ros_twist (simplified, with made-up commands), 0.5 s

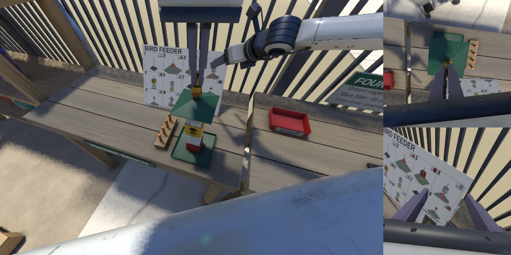R 636 -257 262, 78 11 -62, 14 -99 0, 88. L 422 -90 350, 0 0 -100, 25 97 0, 6. Base. Head -12 54. Camera 142 -15 542, 58 -13 -81, -21 -98 0

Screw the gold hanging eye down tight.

right_twist: {linear: {x: 0.000, y: 0.000, z: 0.000}, angular: {x: 0.00, y: 0.00, z: 0.00}}
right_gripper: {position: 0.088}
left_twist: {linear: {x: 0.000, y: 0.001, z: 0.000}, angular: {x: 0.01, y: 0.00, z: -0.41}}
left_gripper: {position: 0.045}
cmd_vel: {linear: {x: 0.000, y: 0.000}, angular: {z: 0.000}}
head: {pan: 0.00, tilt: 0.00}
